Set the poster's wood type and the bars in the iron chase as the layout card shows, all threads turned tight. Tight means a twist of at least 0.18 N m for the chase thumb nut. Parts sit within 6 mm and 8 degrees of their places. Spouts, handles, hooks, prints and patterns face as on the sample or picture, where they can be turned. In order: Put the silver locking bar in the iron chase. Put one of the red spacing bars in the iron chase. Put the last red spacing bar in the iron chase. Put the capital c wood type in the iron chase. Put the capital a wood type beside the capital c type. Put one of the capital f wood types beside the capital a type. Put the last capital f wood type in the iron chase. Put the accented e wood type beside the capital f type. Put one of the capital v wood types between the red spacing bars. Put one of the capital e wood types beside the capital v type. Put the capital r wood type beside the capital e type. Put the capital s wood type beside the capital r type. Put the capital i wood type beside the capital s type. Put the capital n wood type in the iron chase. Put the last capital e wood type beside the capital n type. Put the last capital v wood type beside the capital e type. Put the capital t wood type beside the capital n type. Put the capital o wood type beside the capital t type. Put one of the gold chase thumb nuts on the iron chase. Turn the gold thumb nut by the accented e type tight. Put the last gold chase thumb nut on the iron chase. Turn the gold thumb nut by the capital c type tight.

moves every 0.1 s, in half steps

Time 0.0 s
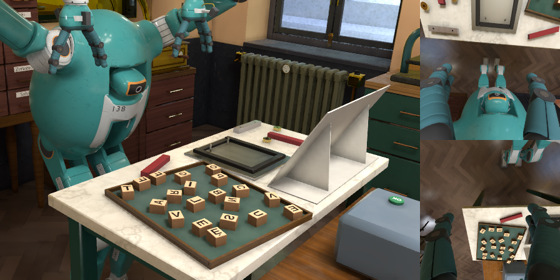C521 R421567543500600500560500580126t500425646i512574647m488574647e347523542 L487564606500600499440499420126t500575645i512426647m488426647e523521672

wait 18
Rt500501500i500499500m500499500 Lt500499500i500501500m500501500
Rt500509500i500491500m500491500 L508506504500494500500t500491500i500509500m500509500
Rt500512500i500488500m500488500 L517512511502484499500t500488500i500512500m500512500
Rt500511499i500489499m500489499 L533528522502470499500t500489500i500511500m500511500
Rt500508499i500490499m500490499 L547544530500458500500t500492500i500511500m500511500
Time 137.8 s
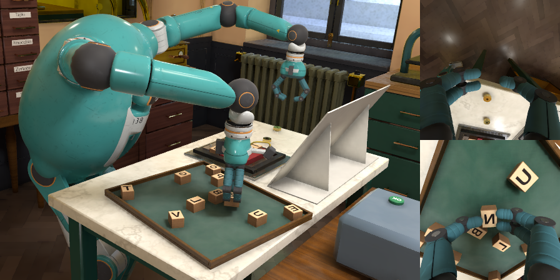C521 R520625489500600500488500401020t500480629i512517631m488517631e448553477 L576614666500600500592500462029t500523630i512478631m488478631e515546710

R494454515500504500500i500494498m500495498
R487464536498508501500
R481478566498512501500t500507496i500493497m500494497
R478490596500518500500t500509496m500494497e510486505
R484498620500522500500e530488513
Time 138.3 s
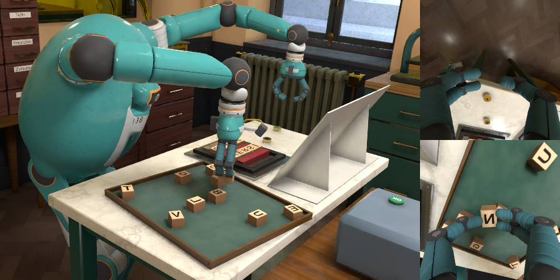C521 R516618506500600499476500403020t500480630i512517631m488517631e448549477 L576614666500600500592500462029t500523630i512478631m488478631e515546710

R495500631500526500500e552492522
R514502631501528502500t500510494i500492496m500492496e573500534
R534500628501530502500e591504549
R555500623502530499500e601502566
R574504614502530499500
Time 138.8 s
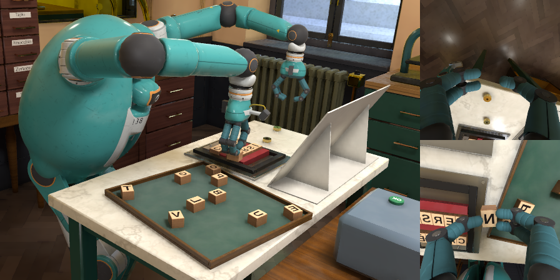C521 R523619538500600500455500411020t500480630i512517631m488517631e469549489 L576614666500600500592500462029t500523630i512478631m488478631e515546710

R584506602500526500500
R586512584500522500500
R571514558501518497500
R550512535501512497500
R529506517
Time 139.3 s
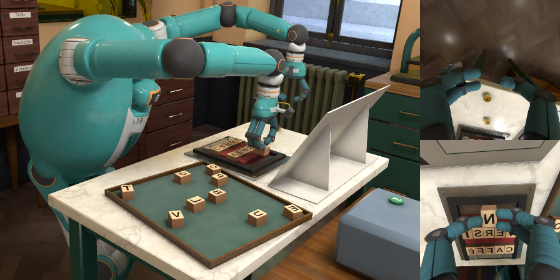C521 R544622559500600500438500421020t500480630i512517631m488517631e488553509 L576614666500600500592500462029t500523630i512478631m488478631e515546710

R511502507500502500500
hold
R499500498499500498500
hold
hold
R502502499
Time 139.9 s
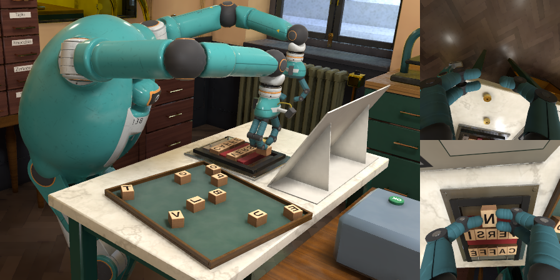C521 R544622559500600500438500422020t500480630i512517631m488517631e489553510 L576614666500600500592500462029t500523630i512478631m488478631e515546710

R503506497
R501510497
R501512497
R500512500
R500512500
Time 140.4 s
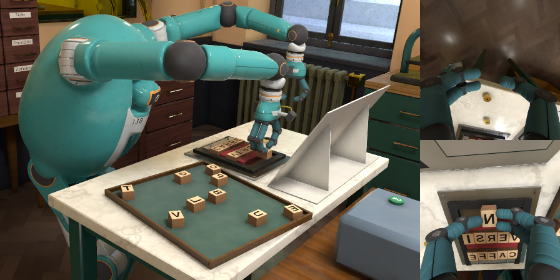C521 R545624558500600500438500422020t500480630i512517631m488517631e489555510 L576614666500600500592500462029t500523630i512478631m488478631e515546710

R501510502
R499506503
R495502504
R493500505
R491500505
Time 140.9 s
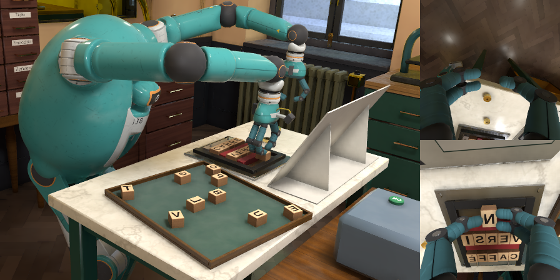C521 R544626559500600500438500422020t500480630i512517631m488517631e489555510 L576614666500600500592500462029t500523630i512478631m488478631e515546710

R492500507
R492500507
hold
R498502501
R500506500
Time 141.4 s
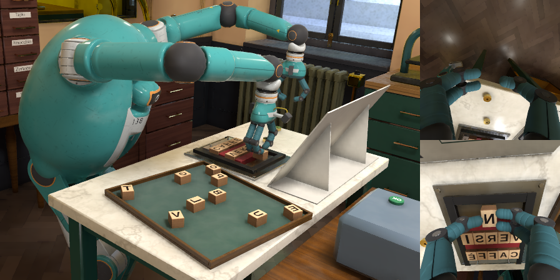C521 R542626560500600500438500422020t500480630i512517631m488517631e489555510 L576614666500600500592500462029t500523630i512478631m488478631e515546710

R500510500
R500512500
R500512500
R501512497
R502508499
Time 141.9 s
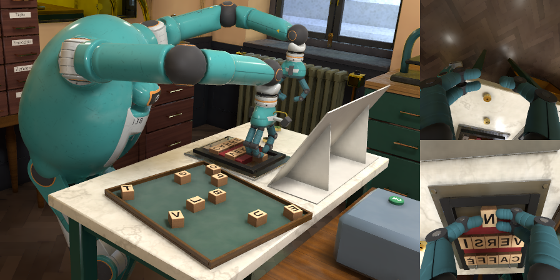C521 R542628560500600500438500422020t500480630i512517631m488517631e489557510 L576614666500600500592500462029t500523630i512478631m488478631e515546710

R500504500
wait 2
R500502500m500493497
R500500500t500504498i500496499m500497499
Rt500499500i500501500m500501500
R500498500t500498500i500502500m500502500
R500492500t500496500i500504500m500504500
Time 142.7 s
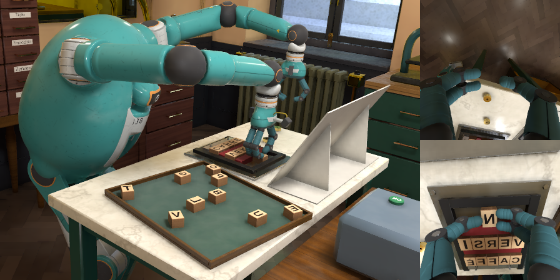C521 R543629560500600500438500422021t500479630i512517631m488518631e489557510 L576614666500600500592500462029t500523630i512478631m488478631e515547710

R500482500t500493500i500508500m500508500
R497466499t500493500i500509500m500508500
R489452493500498500500t500496500e489468491
R468452475500492500500
R444464454500484500500
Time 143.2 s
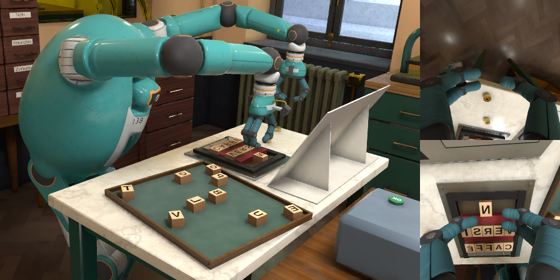C521 R540619558500600500440500420038t500472630i512527631m488526631e486551506 L576614666500600500592500462029t500523630i512478631m488478631e515546710

R417480427501474502500i500500499
R402492407501466502500
R404500394501460502500
R415502390501456502500e388494422
R440502389501454502500e397492441
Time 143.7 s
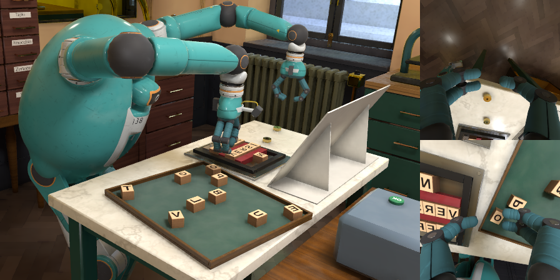C521 R516617533501600500469500405038t500472630i512527630m488527631e461548483 L576614666500600500592500462029t500523630i512478631m488478631e515546710

R468500395501454502500
R497500399499454503500
R521502402498454501500
R550500406500452500500
R573498411500454500500
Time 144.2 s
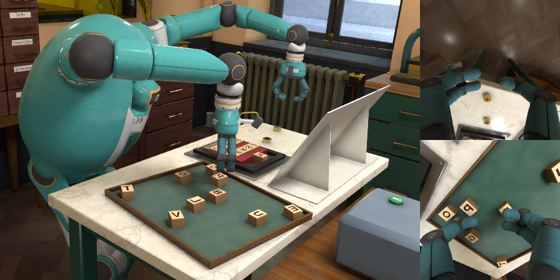C521 R516617506500600501511501401038t500472630i512527630m488527631e448549477 L576614666500600500592500462029t500523630i512478631m488478631e515546710

R595502420498456501500
R610508428497458499500e585518536
R609514441499464498500
R599518455499472498500
R591520464497476499500
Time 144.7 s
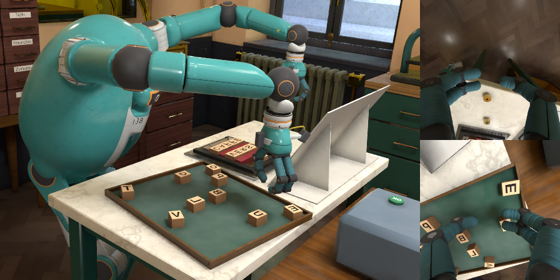C521 R542620487499600501544501410038t500472630i512527630m488527631e468556487 L576614666500600500592500462029t500523630i512478631m488478631e515546710

R576518474497482499500
R554514485497488497500
R530508494
R510502499499498498500
hold
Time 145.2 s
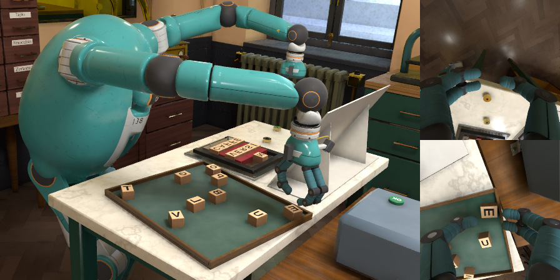C521 R554623483500600500553500415038t500472630i512527630m488527631e481561497 L576614666500600500592500462029t500523630i512478631m488478631e515546710

hold
R500512500
R498524501
R499530503
R498526501
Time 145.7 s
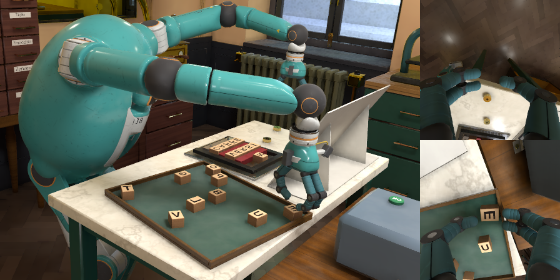C521 R554627483500600500553500415038t500472630i512527630m488527631e480562497 L576614666500600500592500462029t500523630i512478631m488478631e515546710

R500518500
R500512500
hold
hold
hold
Rt500505499i500495500m500495499
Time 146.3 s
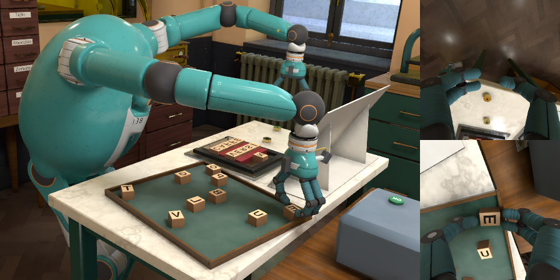C521 R553630483500600500553500415038t500472630i512527630m488527631e480564497 L576614666500600500592500462029t500523630i512478631m488478631e515546710

hold
Ri500495500m500495500
Rt500503500i500495500m500495500
Ri500495500m500495500
Rt500498500i500499500m500499500
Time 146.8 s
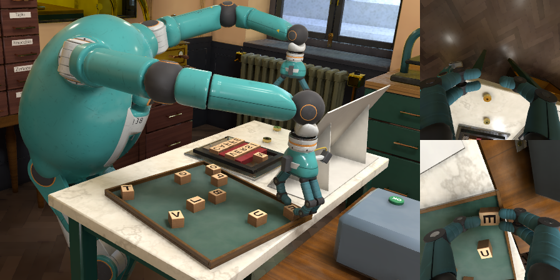C521 R553630483500600500553500415028t500476630i512521631m488521631e480564497 L576614666500600500592500462029t500523630i512478631m488478631e515546710

Rt500502498i500498499m500498499
Rt500506496i500496497m500496497
Rt500508496i500494497m500494497
hold
R500496500t500510496i500492497m500491497
R500488500
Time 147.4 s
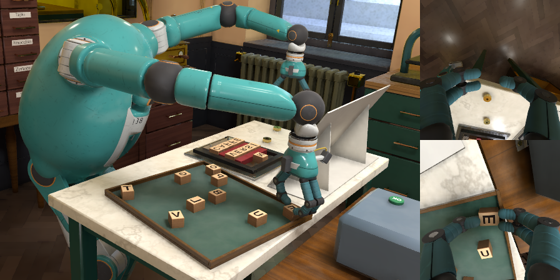C521 R553630483500600500553500415028t500476629i512520630m488520630e480564497 L576614666500600500592500462029t500523630i512478631m488478631e515546710

R500472500
R498458501500502500500
R485454505500510500500
R465462516500524500500
R444478528500544500500
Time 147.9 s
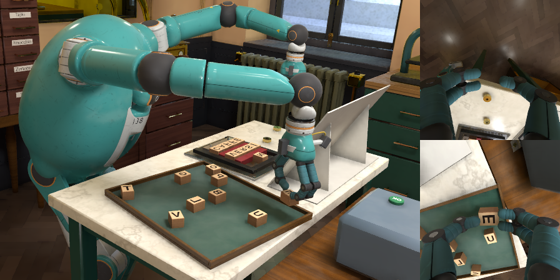C521 R550620485500600500545500411027t500476630i512520630m488520631e476558493 L576614666500600500592500462029t500523630i512478631m488478631e515546710

R425490541501562502500
R414500551501574502500e426472452
R415502561501586502500e432472462
R424502569502590499500e447476474
R435500575502594499500
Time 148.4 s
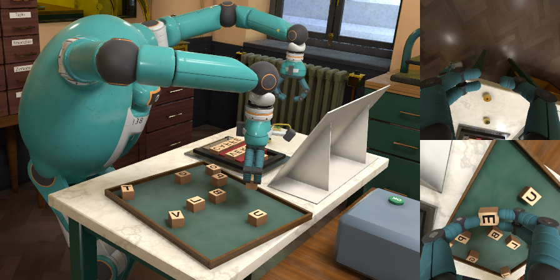C521 R530619499501600499476499403027t500476630i512520630m488520631e457551481 L576614666500600500592500462029t500523630i512478631m488478631e515546710

R447502578503596501500
R464502580503598501500
R480500581501596502500
R495500589501598502500
R509500594500600500500e551490531
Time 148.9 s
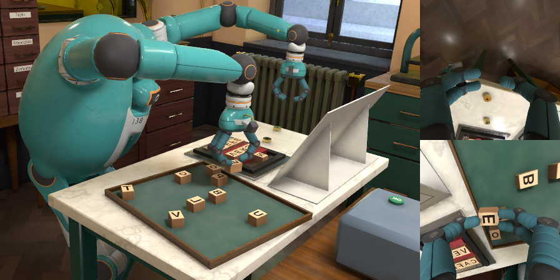C521 R521619519500600499413500450027t500476630i512520630m488520631e459549483 L576614666500600500592500462029t500523630i512478631m488478631e515546710

R525502597502602499500e564490543
R542504604502604499500e580498559
R554508602502598499500e584500570
R558512588500584500500
R552510569500566500500
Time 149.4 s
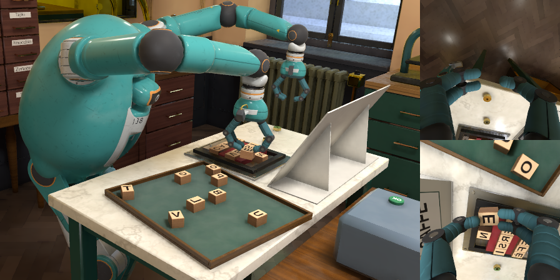C521 R533620548500600500410500544027t500476630i512520630m488520631e479548499 L576614666500600500592500462029t500523630i512478631m488478631e515546710

R535512545500544500500
R521504523501522497500
R509500507501508497500
hold
hold
